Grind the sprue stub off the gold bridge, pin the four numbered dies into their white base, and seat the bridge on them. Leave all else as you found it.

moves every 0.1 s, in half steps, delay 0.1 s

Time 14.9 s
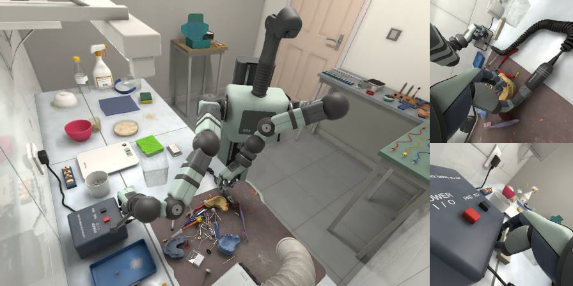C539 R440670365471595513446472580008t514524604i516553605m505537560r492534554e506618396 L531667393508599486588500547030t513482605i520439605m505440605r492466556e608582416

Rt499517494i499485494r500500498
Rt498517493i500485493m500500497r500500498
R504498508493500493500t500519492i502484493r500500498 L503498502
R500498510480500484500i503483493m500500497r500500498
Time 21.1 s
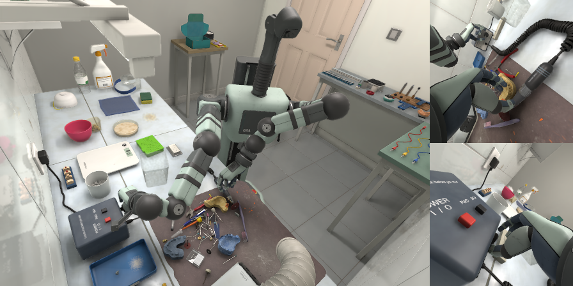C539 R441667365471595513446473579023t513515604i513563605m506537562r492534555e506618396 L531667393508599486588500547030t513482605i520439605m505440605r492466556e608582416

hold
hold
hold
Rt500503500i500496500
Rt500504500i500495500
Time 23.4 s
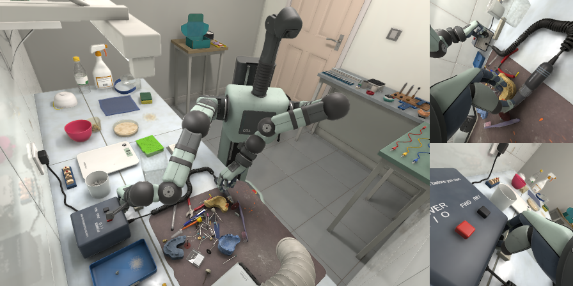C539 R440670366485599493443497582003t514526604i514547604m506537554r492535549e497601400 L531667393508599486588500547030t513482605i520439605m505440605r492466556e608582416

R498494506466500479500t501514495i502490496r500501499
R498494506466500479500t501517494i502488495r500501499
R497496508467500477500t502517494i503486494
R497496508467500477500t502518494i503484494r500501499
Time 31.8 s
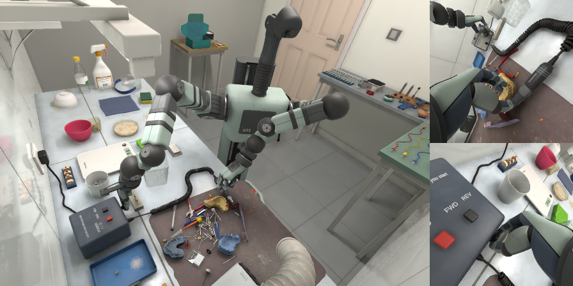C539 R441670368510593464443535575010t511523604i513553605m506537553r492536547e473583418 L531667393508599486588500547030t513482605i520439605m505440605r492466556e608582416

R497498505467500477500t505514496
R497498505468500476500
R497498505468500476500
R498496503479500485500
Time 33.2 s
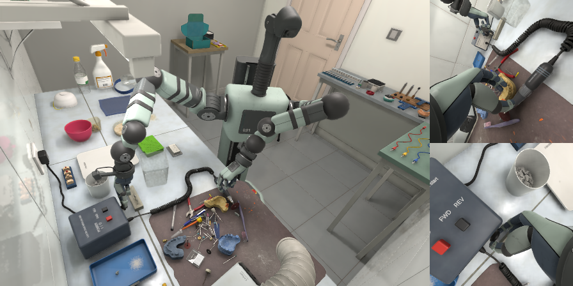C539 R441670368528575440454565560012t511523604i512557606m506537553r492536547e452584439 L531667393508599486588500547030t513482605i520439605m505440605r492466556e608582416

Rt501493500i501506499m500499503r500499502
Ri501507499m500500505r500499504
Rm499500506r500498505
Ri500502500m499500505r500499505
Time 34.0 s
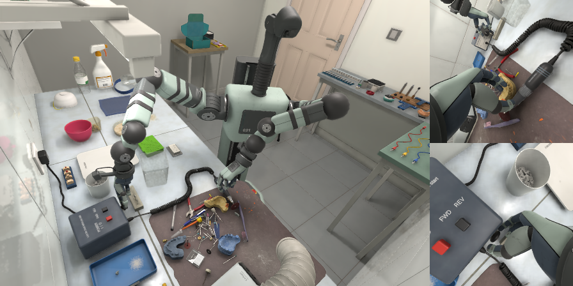C539 R441670368528575440454565560022t512515604i513564605m505537562r492534555e452585439 L531667393508599486588500547030t513482605i520439605m505440605r492466556e608582416

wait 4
R501496503
R501492506502500501500
R500486507513502509500
R502480508524500519500
R505480503530500523500
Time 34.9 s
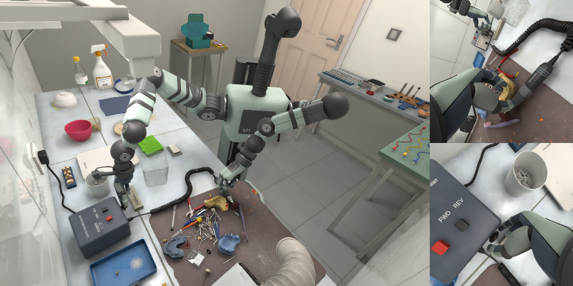C539 R440669369526577442453562562022t512515604i513564605m505537562r492534555e454583438 L531667393508599486588500547030t513482605i520439605m505440605r492466556e608582416

R508484498532500524500
R508488496532500524500
R508490496530500523500
R508488496530500523500
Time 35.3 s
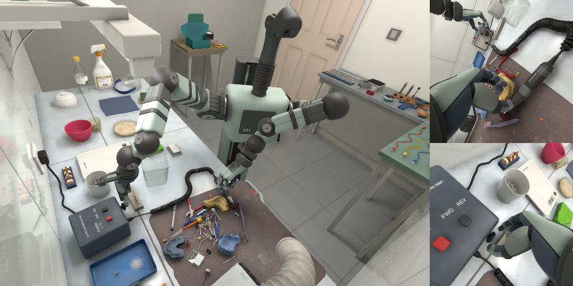C539 R441666369512592462444538574022t512515604i513564605m505537562r492534555e469580424 L531667393508599486588500547030t513482605i520439605m505440605r492466556e608582416

R508488496531500526500
R509492494531500526500
R510498492532500524500
R510500492530500523500
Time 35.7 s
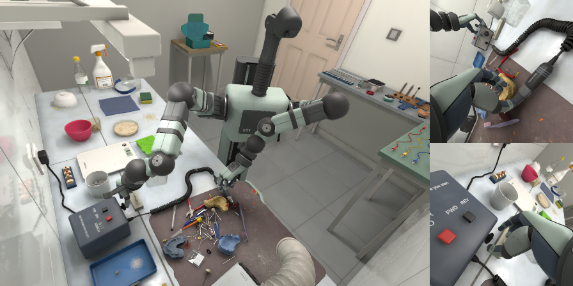C539 R441664368495598483440511579022t512515604i513564605m505537562r492534555e486586410 L531667393508599486588500547030t513482605i520439605m505440605r492466556e608582416

R510500492530500523500
R510500492530500523500
R513502492529500522500
R511500495519500515500
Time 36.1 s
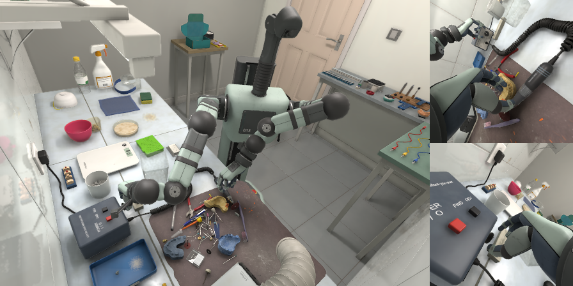C539 R442665367479598505441483579022t512515604i513564605m505537562r492534555e503604398 L531667393508599486588500547030t513482605i520439605m505440605r492466556e608582416

hold
hold
hold
hold
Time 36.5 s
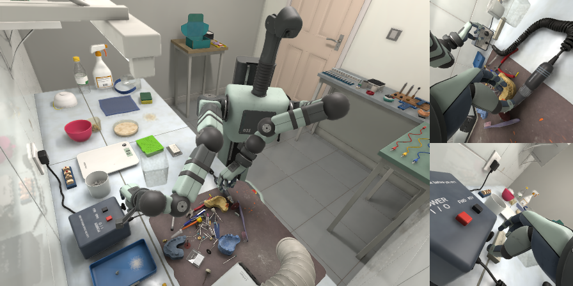C539 R443665366472595513442472577022t512515604i513564605m505537562r492534555e508613396 L531667393508599486588500547030t513482605i520439605m505440605r492466556e608582416

hold
R497508505500498500500
R493518507
R490522508500496500500
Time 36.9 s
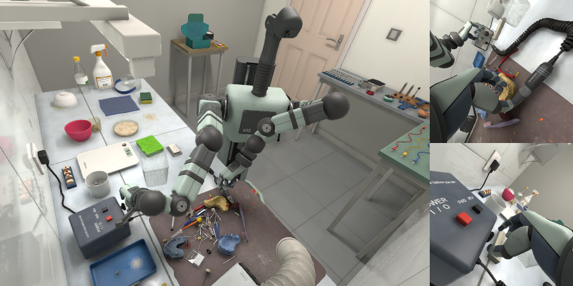C539 R443665366472595513442472576022t512515604i513564605m505537562r492534555e508613396 L531667393508599486588500547030t513482605i520439605m505440605r492466556e608582416

R491520506
R497512505
hold
hold
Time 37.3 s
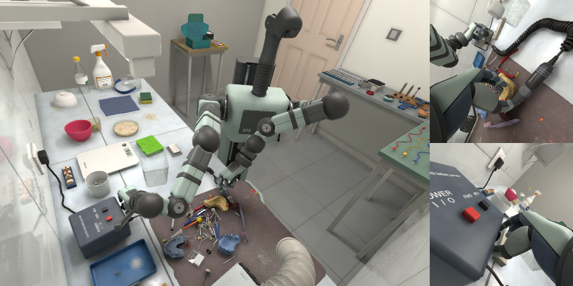C539 R441670367472595513440472575022t512515604i513564605m505537562r492534555e506614396 L531667393508599486588500547030t513482605i520439605m505440605r492466556e608582416

hold
Rt501503501i500498501
Rt501504501i500496501
hold
Rt500505500i500494500
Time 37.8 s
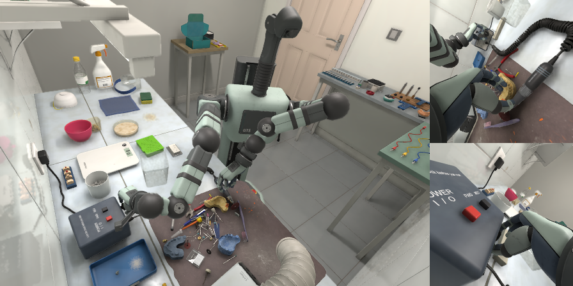C539 R441670367472595513440472575020t513517605i513562606m505537562r492534555e506614396 L531667393508599486588500547030t513482605i520439605m505440605r492466556e608582416

Rt500505500i500493500
Rt500505500i500494500
Rt500505500i500499500
Rt500503499i500494498
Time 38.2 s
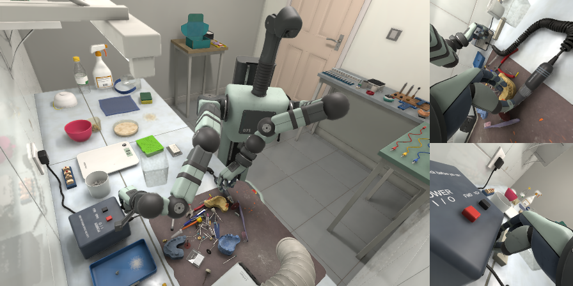C539 R441670367472595513440472575013t513522605i513558606m505537562r492534555e506614396 L531667393508599486588500547030t513482605i520439605m505440605r492466556e608582416

Rt500509498i501488497m500500498r500500499
Rt501513496i502483495m500500497r500500497
Rt501514496
Rt502515495i503483495m500500497
Rr500500498
R501498503t502514496m500500497r500500498
Rr500500498
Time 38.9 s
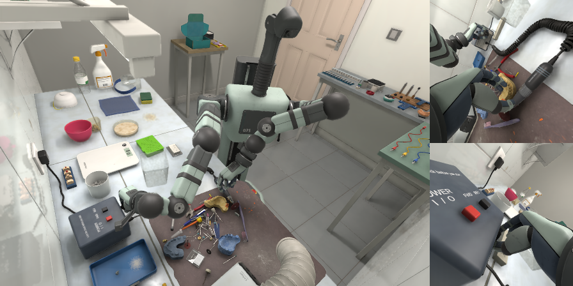C539 R441670367472595513440472575010t512524604i513556606m505537558r492534552e506614396 L531667393508599486588500547030t513482605i520439605m505440605r492466556e608582416

hold
Rm500500498r500500498
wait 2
R497498505487500491500m500501498r500501499
R494496508475500480500
R494496508468500476500
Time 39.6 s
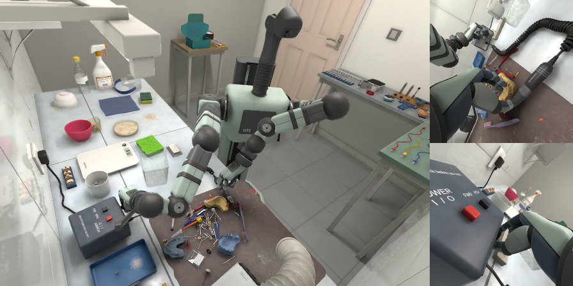C539 R441670367474596510440476576010t512524604i513556606m505537554r492534549e504611397 L531667393508599486588500547030t513482605i520439605m505440605r492466556e608582416

R494496508468500476500r500501499
R495496507468500476500
R495496507468500476500
R495498507468500476500
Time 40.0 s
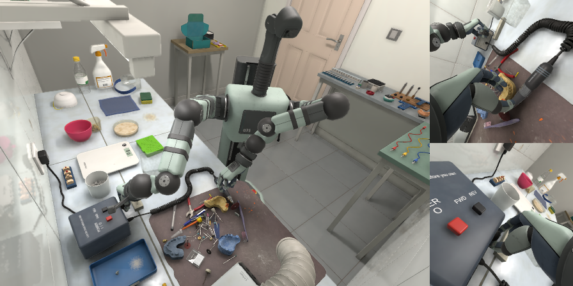C539 R441670367492599489438504578011t512523605i513555605m505538553r492535548e488593405 L531667393508599486588500547030t513482605i520439605m505440605r492466556e608582416

R494498505468500476500
R494498505467500475500t503516495i502486495r500501499e424472569
R494498505467500475500
R495498507468500476500
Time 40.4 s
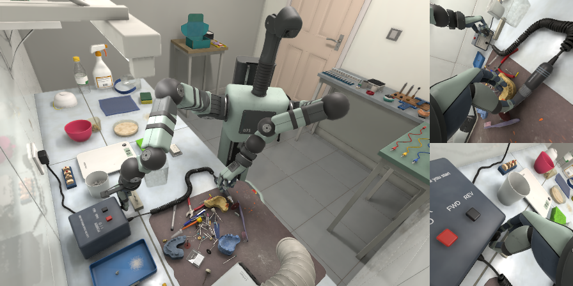C539 R440670367509594467441531574011t512523605i513555605m505538553r492536547e471584419 L531667393508599486588500547030t513482605i520439605m505440605r492466556e608582416

R494498505468500476500
R494498505467500475500
R495498507470500477500
R498498503479500485500
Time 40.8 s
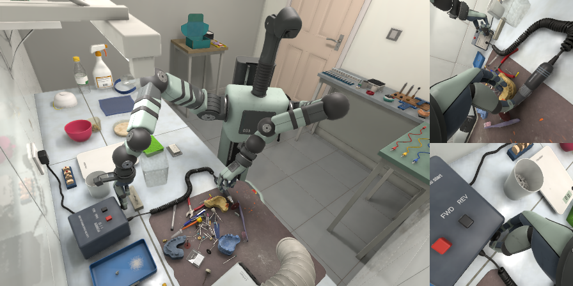C539 R440670368525582448449557565010t512523604i512555605m505538553r492536546e456584434 L531667393508599486588500547030t513482605i520439605m505440605r492466556e608582416

hold
hold
Rt504513496i502487496
Rt502506499i501494499
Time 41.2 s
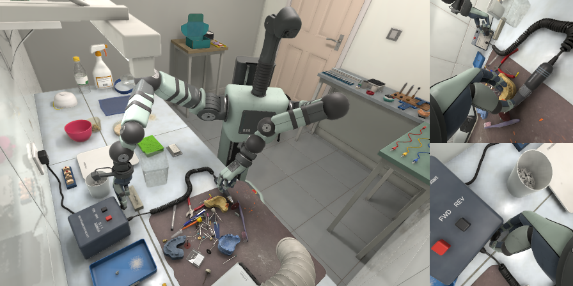C539 R440670368530575441453566559010t511524604i512555605m505538553r492536546e451586440 L531667393508599486588500547030t513482605i520439605m505440605r492466556e608582416

Rt500499500i500499500
Ri500501500
Rt500499500
Rt500499500
Rt500498500i500501500
Rt501494500i501505500m500500501r500499501
Rt501493500i501507500m500499505r500499504
Rt501495500m500500505
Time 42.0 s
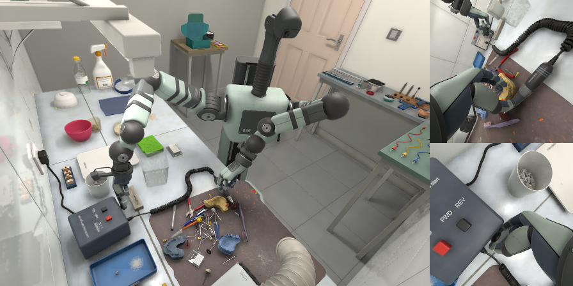C539 R440670368530575440453566559016t511520604i512559606m505538553r492536547e451586440 L531667393508599486588500547030t513482605i520439605m505440605r492466556e608582416

Ri500502500m500500505r500499504
Rt501499500m500500505r500499505
hold
R502496504r500499504
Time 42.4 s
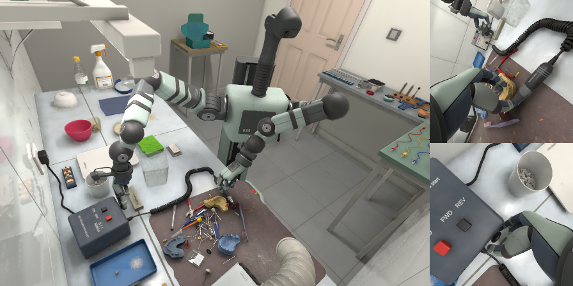C539 R440670368530575440453566559023t512515604i513564606m505537559r492535552e451586440 L531667393508599486588500547030t513482605i520439605m505440605r492466556e608582416

R501494506m500500501
R499484509510500507500
R498474513520500516500m500500501
R500474510519500515500
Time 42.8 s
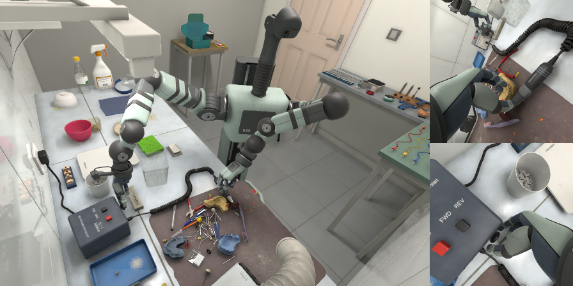C539 R439669369528576442452564560023t513515604i513564606m505537562r492534556e452585439 L531667393508599486588500547030t513482605i520439605m505440605r492466556e608582416

R503486507509500508500
hold
hold
R503484502509498504500 L505510503t500499500m500501500
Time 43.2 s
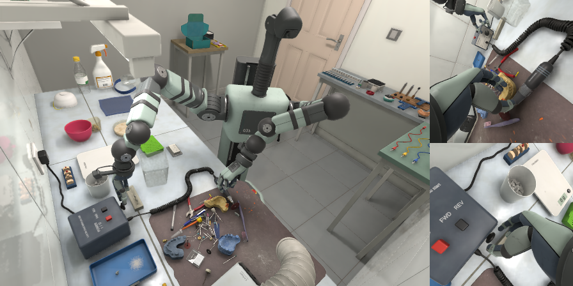C539 R439666370523583449448555565023t513515604i513564606m505537562r492534556e457582435 L531667393508599486588500547030t513482605i520439605m505440605r492466556e608582416

R507466500518494510500t500496500i500503500 L511524505502502501500i500501500
R511452498526490515500t500492500i500507500 L515532506
R511448498529488518500t500490500i500510500 L514532505
R508452496529478515500t500491500i500509500 L507526505
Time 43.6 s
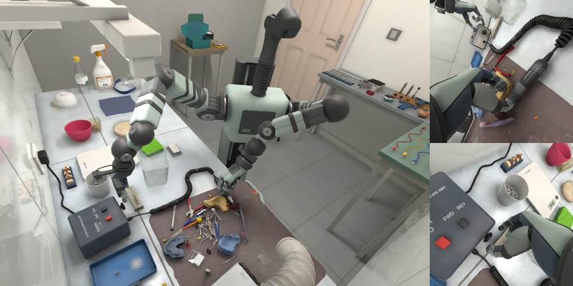C539 R439661370519589459442544569027t512512605i513567606m505537562r492534556e465578429 L532671393507599487589499546028t513481605i520440605m505440605r492466556e609584415

R506462495524468511500 L502520504
R503478492518458505500 L501516503
R502488489514454500500 L502512504
R502494487513450499500
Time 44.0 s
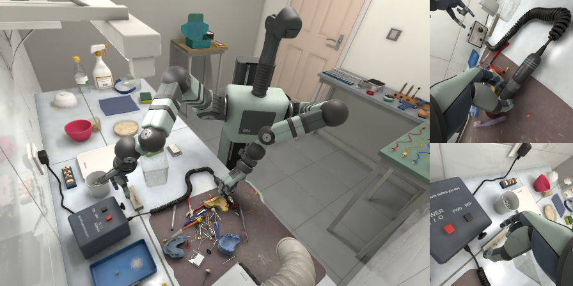C539 R440653369518596479425527561040t512504605i513575606m505537563r492534556e479576421 L533676394507599487589499546028t513481605i520440605m505441605r492466556e608587413

R504496488511450498500 L503502502
R504496488511450498500
R504496488511450498500
R504494488511450498500
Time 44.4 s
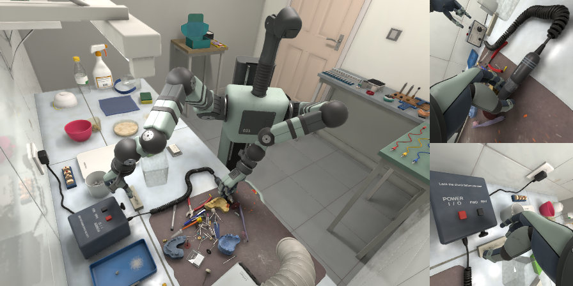C539 R441653367524597496409524533041t512503604i513576606m505537563r492534556e482576419 L533677394507599487589499546028t513481605i520440605m505441605r492466556e608587413

R504496488511450498500
R504496488511450498500
R505496486510450500500
R506494487511450502500
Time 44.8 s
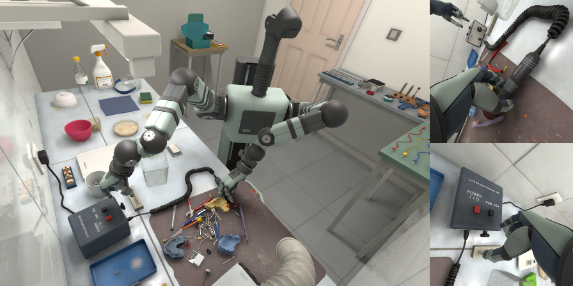C539 R441652364524596513403524500041t512503604i513576606m505537563r492534556e485576418 L533677394507599487589499546028t513481605i520440605m505441605r492466556e608587413

R506494487509450504500
R508494488509450504500
R507496490508450506500
R505496489506450509500
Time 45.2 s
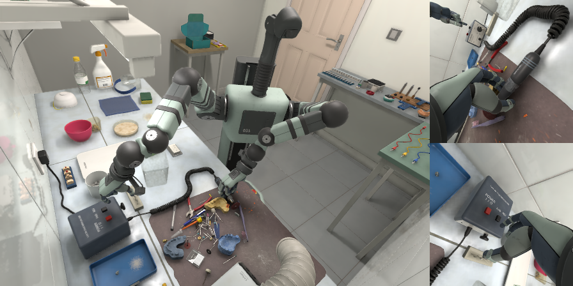C539 R442652361515595527409524467041t512503604i513576606m505537563r492534556e487575418 L533677394507599487589499546028t513481605i520440605m505440605r492466556e608587413

R508494488506450509500
R508494488505450511500
R507496490506450512500
R507496490506450512500
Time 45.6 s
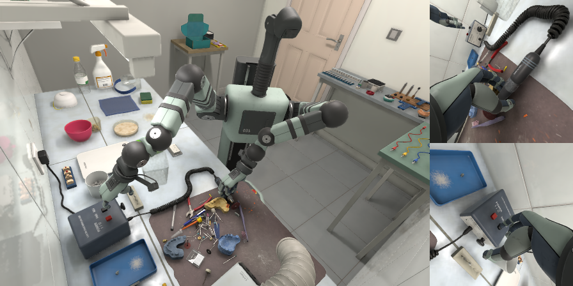C539 R442651359497594534425521437041t512503604i513576606m505537563r492534556e489573420 L533677394508599487589499546028t513481605i520440605m505441605r492466556e608587413

R508494491505450511500
R508494491504450512500
R507496493504452512500
R507496493505452511500
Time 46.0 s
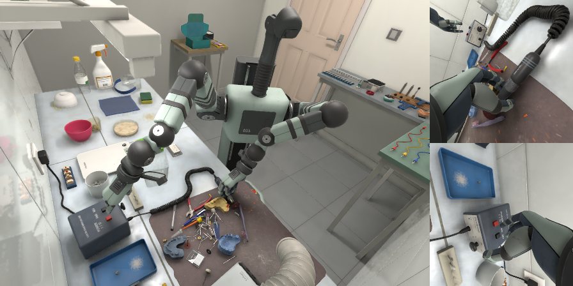C539 R443651357480592534447519417041t512503604i513576606m505537563r492534556e491570422 L533677394507599487589499546028t513481605i520440605m505441605r492466556e608587413

R507496493506450512500
R506496492506450512500
R506496492505450511500
R506496492505450511500
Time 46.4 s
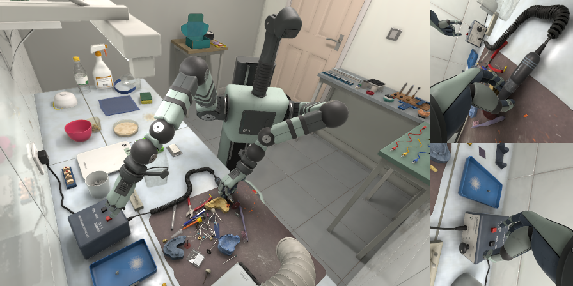C539 R443650354459587526482520404041t512503604i513576606m505537563r492534556e492568424 L533677394508599487589499546028t513481605i520440605m505441605r492466556e608587413

R507496493504450512500
R506496492504450512500
R503500492505452511500
R494510488503454509500
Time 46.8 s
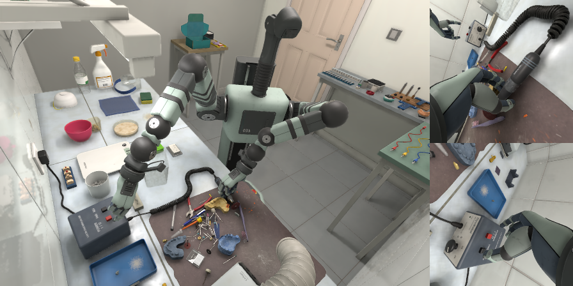C539 R444649351445583510516522404041t512503604i513576606m505537563r492534556e490567427 L533677394508599487589499546028t513481605i520440605m505441605r492466556e608587413

R486518481500458510500
R483522479499464509500
R484522481498474506500
R490512490498486503500
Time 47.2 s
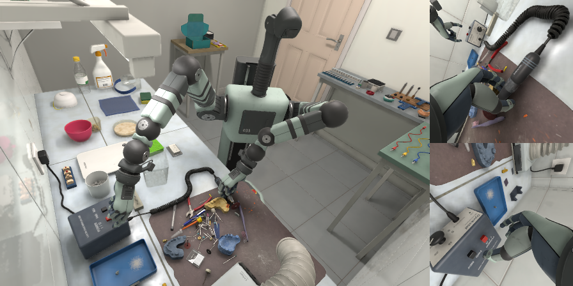C539 R441653347439579494542526413041t512503604i513576606m505537563r492534556e485570425 L533677394508599487589499546028t513481605i520440605m505441605r492466556e608587413

R497502498
R503498502500498500500
hold
hold
